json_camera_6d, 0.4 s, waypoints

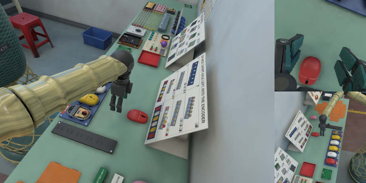R -85 48 687, -13 65 75, 24 -71 66, 74. Camera 632, 13 -65 -75
{"arm": {"position": [-0.085, 0.048, 0.687], "rotation": [-0.962, -0.267, 0.063, 0.240, -0.709, 0.663], "gripper": 0.074}}

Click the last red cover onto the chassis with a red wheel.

{"arm": {"position": [0.006, 0.086, 0.688], "rotation": [-0.970, -0.234, 0.069, 0.220, -0.722, 0.656], "gripper": 0.074}}
